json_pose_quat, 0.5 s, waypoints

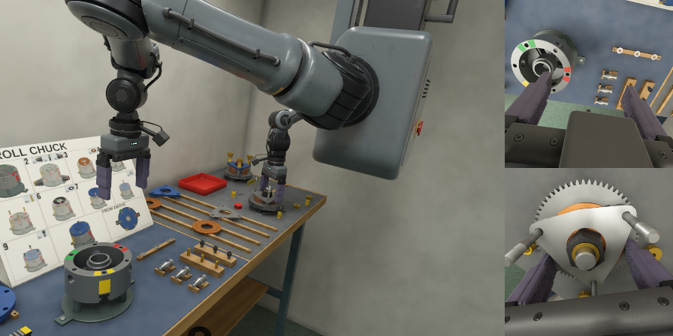R 364 -354 911, 0 0 -100, 87 -50 0, 90. L 447 293 1074, 0 0 -100, 0 -100 0, 94. Base. Camera -132 829 1376, 43 -86 -28, -87 -48 14
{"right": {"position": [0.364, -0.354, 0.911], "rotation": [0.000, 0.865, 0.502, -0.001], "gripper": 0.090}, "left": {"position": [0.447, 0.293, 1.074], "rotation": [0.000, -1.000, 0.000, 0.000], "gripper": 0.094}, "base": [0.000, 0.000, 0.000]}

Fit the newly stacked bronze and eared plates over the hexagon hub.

{"right": {"position": [0.364, -0.354, 0.906], "rotation": [0.000, 0.864, 0.503, 0.000], "gripper": 0.094}}
